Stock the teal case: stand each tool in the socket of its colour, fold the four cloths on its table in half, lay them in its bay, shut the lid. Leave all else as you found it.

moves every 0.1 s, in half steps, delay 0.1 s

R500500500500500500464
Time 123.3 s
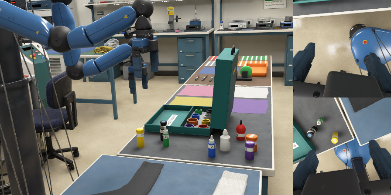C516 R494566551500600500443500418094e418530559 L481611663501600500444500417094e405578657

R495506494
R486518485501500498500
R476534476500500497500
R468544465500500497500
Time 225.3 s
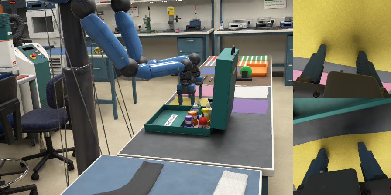C516 R544648693500600500406500535056e469581664 L561648739500600500406500535056e481592747

hold
hold
R500504500500500500497 L500502500500500500497
hold
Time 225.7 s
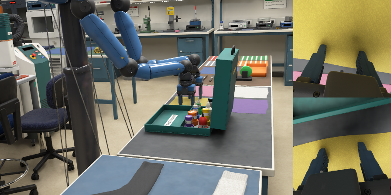C516 R544648693500600500406500535056e470580664 L561648739500600500406500535056e481592747

hold
L500504500499500502497
R501504498500500500497
L500502500500500500497
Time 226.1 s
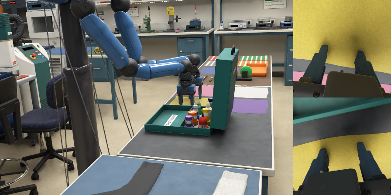C516 R543648693500600500406500535051e470580664 L561648739500600500406500535051e482592747

R501504498500500500497
L500504500500500500497
R500504500500500500497
L500502500500500500497
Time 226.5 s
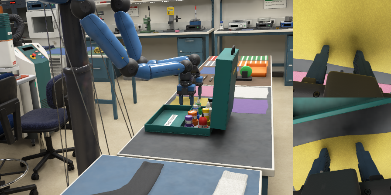C516 R544648693500600500406500535046e470580665 L561648739500600500406500535046e481592747

R500504500500500500497
L500504500499500502497
R500504500500500500497
L500502500500500500497
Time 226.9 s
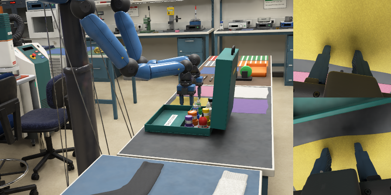C516 R544648693500600500406500535042e470580665 L561648739500600500406500535041e482592747

R501504498500500500497
L500504500500500500497
R500504500500500500497
L500502500500500500497
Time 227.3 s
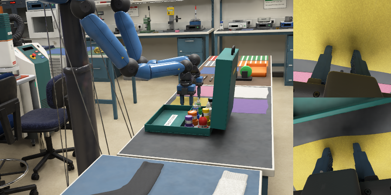C516 R544648693500600500406500535037e470580665 L561648739500600500406500535036e481592747

R500504500500500500497
L500504500500498500497
R500504500500500500497
L500502500499500502497
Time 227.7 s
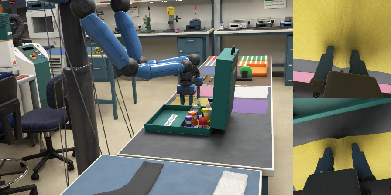C516 R544648693500600500406500535032e470580665 L561648739501600500406500535031e481592747

R501504498500500500497
L503504500500500500497
R500504500500500500497
L500502500500500500497
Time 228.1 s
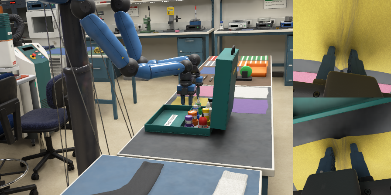C516 R544648693500600500406500535028e470580665 L561648739500600500406500535026e482592747

R500504500500500500497
L500504500500500500497
R500504497500498500497
L500502500500500500497
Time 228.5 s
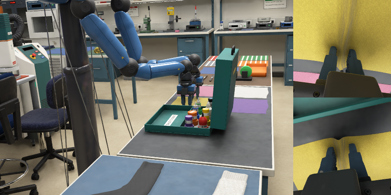C516 R544648693500600500406500535023e470580665 L561648739501600500406500535021e481592747

R500504500500500500497
L500504500499500502497
R501504498500500500497
L502502501500500500497
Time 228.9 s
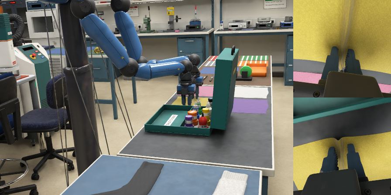C516 R544648693500600500406500535019e470580665 L561648739500600500406500535016e482592747

R501504498500500500497
L500504500500500500497
R498504499500500500497
L500502500500500500497
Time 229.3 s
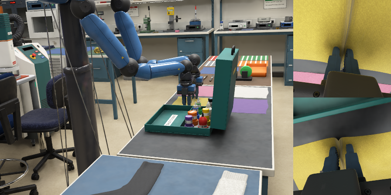C516 R544648693500600500406500535014e470580665 L561648739500600500406500535011e481592747

R498504499500500500497
L500504500500500500497
R501504498500500500497
L500502500
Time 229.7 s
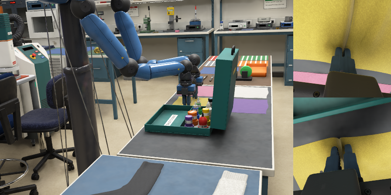C516 R544648693500600500406500535008e470580665 L561648739501600500406501535002e481592747

R501504498500500500497
hold
hold
hold
R498494499501498498497 L500494500500500500497
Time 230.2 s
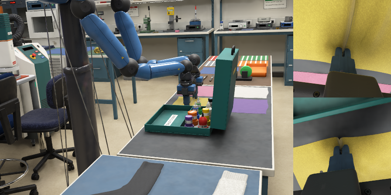C516 R544648693500600500406500535002e470580665 L561648739501600500406501535002e481592747

R498486499500498497500 L502484501
R500474500498500496500 L503472500498500499500
R498464499498500496500 L500464500498500496500
R498456499497500493500 L497456500497498493500
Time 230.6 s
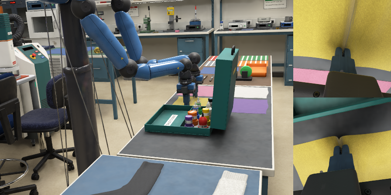C516 R544644693502600500406502535002e468582664 L561644739501600499406501535002e481592747

R498450499497500493500 L498448499497498490500
R501442498495498489500 L500442500495500489500
R501436498495498487500 L500438500495500487500
R501434498493498483500 L500436500495498482500
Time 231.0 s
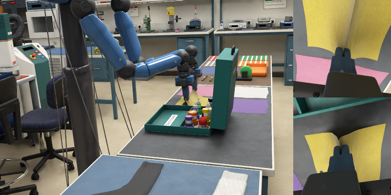C516 R544632693510599497406510534002e464583664 L561632739509600496407510534002e478592747

R501436496492498480500 L498436499494498481500
R501438496492498480500 L498438499492498480500
R501442496494500481500 L500440497492498480500
R502448497494500484500 L500448497494498484500
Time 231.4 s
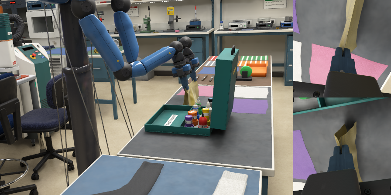C516 R544618692524597492409526531002e460585664 L561618739524597491409525532002e473593748

R502456497493498485500 L501456498496498485500
R501464498495498489500 L501466498496498488500
R501472498497500490500 L500474500497500490500
L500486500
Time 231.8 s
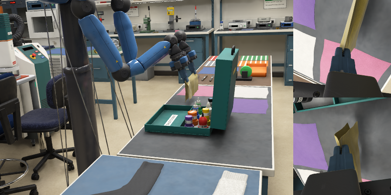C516 R544609692534593489411536530002e459586665 L561609738534593489411536530002e471594748

R498496499 L500494500
hold
R500500500
hold
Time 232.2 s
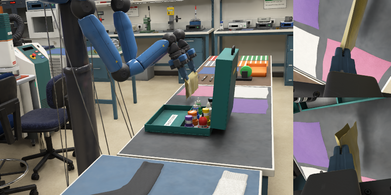C516 R544608692535593488412537530002e459586665 L561607738535593488412537530002e472594748

hold
hold
hold
hold
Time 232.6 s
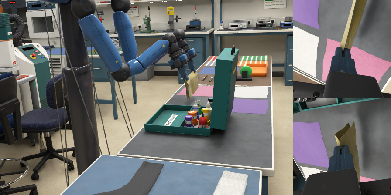C516 R544608692535593488412537530002e459586665 L561607738535593488412537530002e472594748

hold
hold
hold
hold
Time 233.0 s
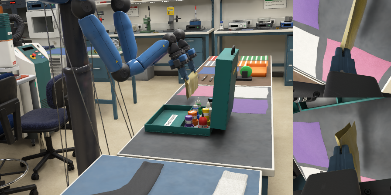C516 R544608692535593488412537530002e459586665 L561608738535593488412537530002e472594748

hold
R499496492 L496498492
R495494482498500499500 L492494484500498497500
R492492473 L488492475
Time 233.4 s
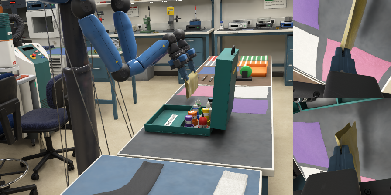C516 R544607691536593488412537529002e458586664 L560607737535593488412537530002e471594748

R490490466500500497500 L487490466500500497500
R487488459500500497500 L487486459500500497500
R483486454498502496500 L486486451498500496500
R481488443 L481488443
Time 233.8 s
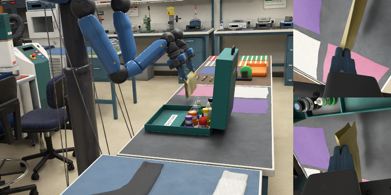C516 R542605683537592488413539529002e455588660 L557605729537592488413539529002e469594747

R479490436498500499500 L480490437
R478494431 L478494431
R478498426 L478496426
R478498426 L478498426
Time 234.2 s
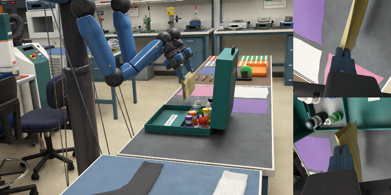C516 R537603668538591487413540529002e448591654 L553603715538592488413540529002e469594745

R478500426 L478500426498502499500
R478500426 L478500426
R480498427 L478498426
R478500426 L478498426500500500500
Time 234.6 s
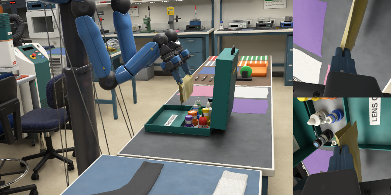C516 R532603652538591487413540529002e442593649 L548603698539591487413541529002e470594741

R478500426 L478500426
R478500426 L478500426
R478500426 L478500426
R478500426 L478498426
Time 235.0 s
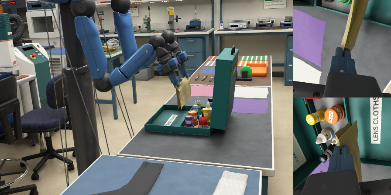C516 R527603636538591487413540529002e437593646 L543603682539591487413541529002e473592735

R479500429 L479500429
R483508434 L483508434
R489518443 L489518443499500502500
R497530459500500503500 L496532461500500503500
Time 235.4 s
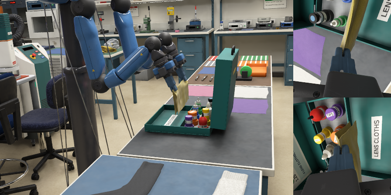C516 R523604620538591487413540529002e435594644 L539604667538592488413540529002e475591728

R504538476 L504538476500500503500
R508538486500500503500 L508538486
R507532493 L507532493499500502500
R505524496 L505524496500500503500
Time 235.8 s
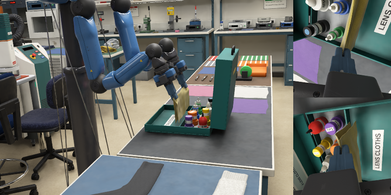C516 R524612615536592488412538529002e434594644 L539613661537592488412539529002e475590727

R502516497499500502500 L502516497
hold
R500502500 L500502500
R500500500
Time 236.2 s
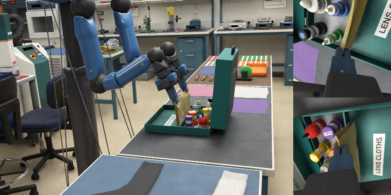C516 R524615614535593487412538529002e434594644 L540616661536593488412537529002e475590727

hold
hold
hold
hold
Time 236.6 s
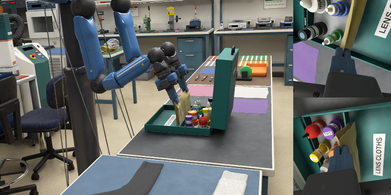C516 R524616614535593487412538529002e434594644 L540616661536593488412537529002e475590727

R502498501
hold
R500500500
hold
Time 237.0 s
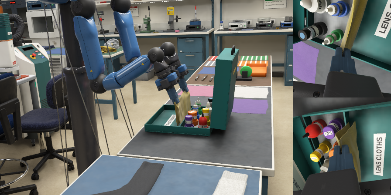C516 R524616614535593487412538529002e434594644 L540616661536593488412537529002e475590727

hold
hold
hold
hold
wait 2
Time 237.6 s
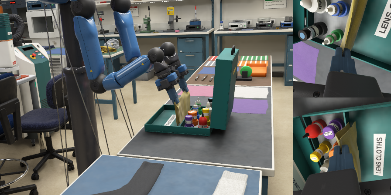C516 R524616614535593487412538529002e434594644 L540616661536593488412537529002e475590727

hold
R497506500503500500500 L497506500
R494516501 L494514501500502500500
R488520504 L488520504
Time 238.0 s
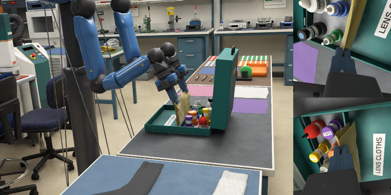C516 R524617614536593489412537530002e433594644 L540617661535593488412537530002e474591728

R481522506 L482522505
R475522507500502500500 L475522507
R471524509 L471522509
R471524509502500501500 L471524509499500502500
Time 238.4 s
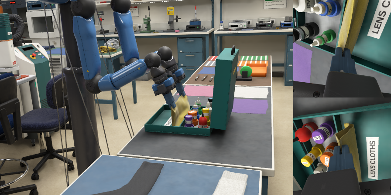C516 R519622616535593488412537531002e426594646 L535622662535593488412537530002e471592732

R473524510 L473526510
R473524510 L474526509
R474526509499500502500 L473526508502500501500
R474526509 L474526509
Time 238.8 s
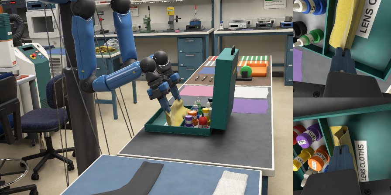C516 R513628618534593489412536530002e419594648 L529628664534593488412536530002e467593736

R474528509500500503500 L474528509
R474528509 L475528507
R475528507 L477528508500500503500
R477528508 L477528508
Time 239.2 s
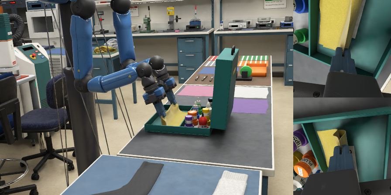C516 R507634620533594489411535531002e413594650 L523634666534594489411535530002e464594741

R477528508 L477530508
R480526508502500501500 L478526507
R484524506 L482522505
R485518504 L487518505
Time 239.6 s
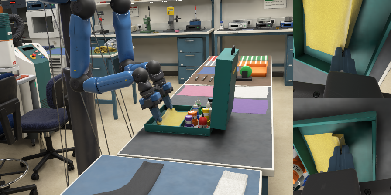C516 R503640622533594490411534531002e408593652 L519640668533594489411535530002e462594744

R488514504 L490514503
L494508501
hold
L499500502500500503500
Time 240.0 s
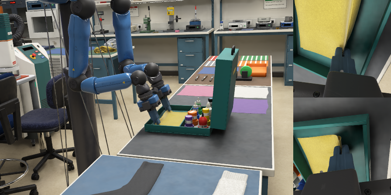C516 R502642622533594490411534531002e406592653 L517642668533594489411535530002e461594745

R500500500
L502500501500500500500
R500500500499500502518 L502500501501500498518
L500502500
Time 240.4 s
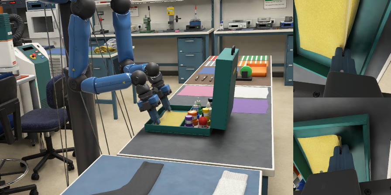C516 R502642622532594489411534531002e407592652 L517642669533594489411534530002e461594745

R500500500500500500500
hold
hold
L500498500
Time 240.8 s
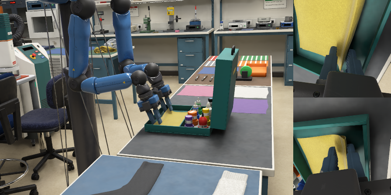C516 R502642622532594489411534531020e407593652 L517642668533594489411534530020e461594745

hold
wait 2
R497490500 L497490500499500502500
R494478501 L494480501
R493470503 L495470504
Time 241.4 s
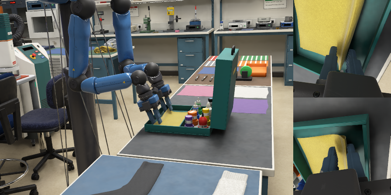C516 R501641622532594489411534531020e406592653 L517641668532594489411534530020e461594745

R495464504 L495462504
R504452505 L501454506
R510446507499498502500 L510448507500500503500
R516444509500498503500 L516444509
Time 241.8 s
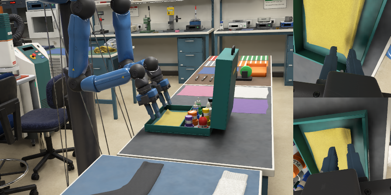C516 R501631623532594489411534531020e408593652 L517632670532594489411534530020e462594744

R518444510502500504500 L518444510502500504500
R516448509 L516450509
R513456506500500503500 L513456506
R508466506 L510464507
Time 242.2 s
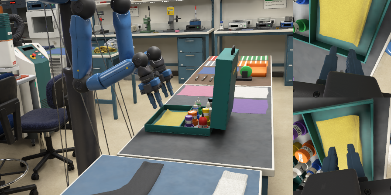C516 R505620625530595490410532530020e416594649 L520620671530595489410531531020e464594740

R507474505 L508474506502500501500
R503486502 L503486502
R502496501
L500500500
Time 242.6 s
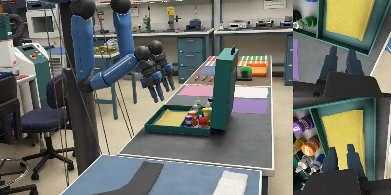C516 R506615626530595490410531530020e418594648 L522615672529595490410531531020e466594739

hold
B500501500
B503505500
B508514500
B514525500
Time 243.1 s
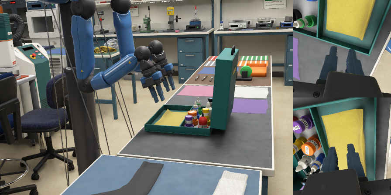C516 R507615627530595491410532530020e420594650 L523615674530595490410531531020e468594741

B519534500
B524542501
B528548501
B530553500
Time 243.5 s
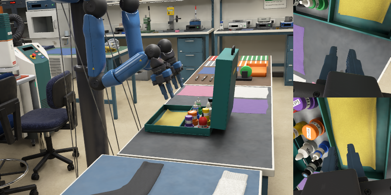C516 R523615642530595490410531530020e436594664 L539615688529595490410531531020e483594754

B531555500
B531555500
B531554500
B530551500
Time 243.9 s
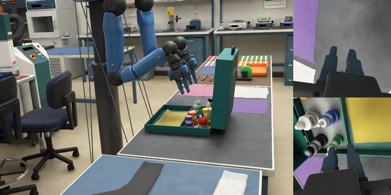C516 R544615660530595490410531530020e457594683 L560615707529595490410531531020e504594773

B527547501
B523541501
B519534500
B514524500
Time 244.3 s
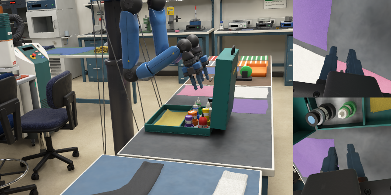C516 R561615675529595490410531530020e473594697 L577616722529595490410531531020e520594788

B508514500
B503505500
hold
hold
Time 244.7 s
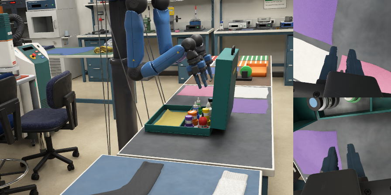C516 R564615678530595490410531530020e476594700 L580616724529595490410531531020e523594790

hold
hold
hold
hold
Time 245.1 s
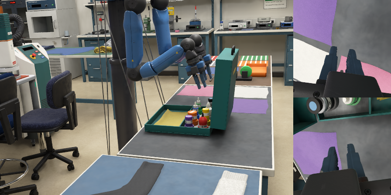C516 R564615678530595490410531530020e476594700 L580615724529595490410531531020e523594790

hold
hold
hold
R512504504500500503536 L512502504500500503536
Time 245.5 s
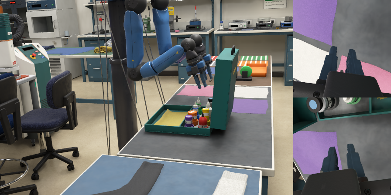C516 R564615677530595490410531530020e476594700 L579615724529595490410531531020e523594790

R528508510501500506500 L528506510502500504500
R541510512501502508500 L540512513503500507500
R548512512503502510500 L548514512503500510500
R556516510505500511500 L557516509503500510500
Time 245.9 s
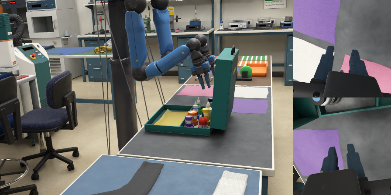C516 R572618680524597491409526531032e486594698 L587618726524597492408526531045e527593788

R564522506505500511500 L565522504504500512500
R569528495504500512500 L572528495505500513500
R572534485504502512500 L575532484505502511500
R574536478505502513500 L575534477505502511500
